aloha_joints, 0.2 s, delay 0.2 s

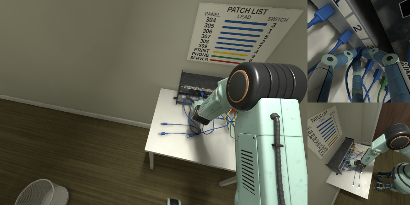R joints -10 44 111 23 -36 51, 616 57 82, 78 -9 -62, 20 -90 38, 13, tips 0 -13 149, 13 8 147, -15 4 148. Torso joints 266. Base. Camera 44 226 758, 61 13 -78, 21 -98 0
[-0.170, 0.774, 1.931, 0.403, -0.635, 0.887, 0.09, 0.000, -0.013, 0.149, 0.013, 0.008, 0.147, -0.015, 0.004, 0.148, 0.266, 0.000, 0.000, 0.000]

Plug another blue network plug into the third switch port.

[-0.175, 0.724, 2.004, 0.388, -0.661, 0.903, 0.21, 0.000, -0.024, 0.145, 0.021, 0.012, 0.147, -0.019, 0.014, 0.146, 0.266, 0.000, 0.000, 0.000]
